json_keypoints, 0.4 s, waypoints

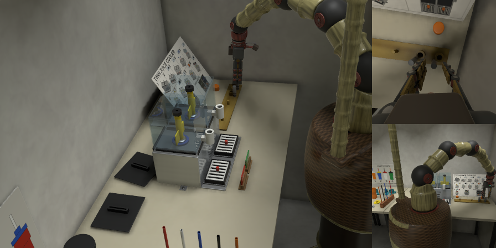R 799 -90 79, 4 5 -100, 76 -65 0, 46. Base. Camera -666 1104 1164, 70 -42 -58, -57 -82 -10
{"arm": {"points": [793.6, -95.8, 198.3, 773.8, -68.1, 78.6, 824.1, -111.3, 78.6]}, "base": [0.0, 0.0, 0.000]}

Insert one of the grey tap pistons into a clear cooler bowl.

{"arm": {"points": [792.8, -95.8, 196.6, 786.5, -79.4, 76.9, 810.3, -99.9, 77.0]}, "base": [0.1, 0.1, 0.000]}
